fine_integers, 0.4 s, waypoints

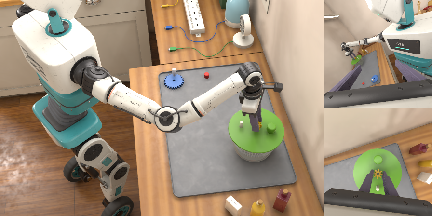R 417 -694 1067, 10 -18 -98, -88 -47 -1, 33. L 349 52 1299, -40 -80 -44, -75 56 -34, 128. Base. Camera -345 -1171 2299, 36 49 -79, 76 -65 -6
41739,-69422,106711,26001,-15524,2734,3292,34918,5243,129934,7578,-20278,9154,12800,0,0,0

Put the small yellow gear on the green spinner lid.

41724,-69440,105796,25999,-15530,2747,69,34925,5251,129933,7579,-20278,9154,12800,-12,1,-1
